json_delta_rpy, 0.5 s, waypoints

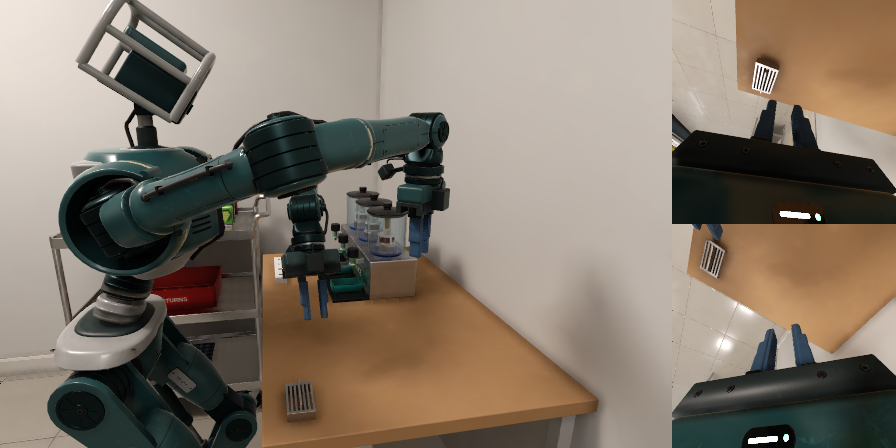R 538 -206 284, 0 0 -100, 69 72 0, 22. L 351 -161 145, 5 -43 -90, 99 14 -1, 22. Base. Camera 284 -850 504, 15 96 -25, 99 -15 0

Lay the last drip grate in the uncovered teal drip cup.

{"right": {"position": {"x": 0.0, "y": -0.1, "z": -0.3}}, "left": {"position": {"x": -40.1, "y": -60.4, "z": -70.0}, "rotation": {"roll": -3.4, "pitch": -0.4, "yaw": -8.5}}, "base": {"forward": 0.0, "left": -0.1, "turn_left": 0.0}}
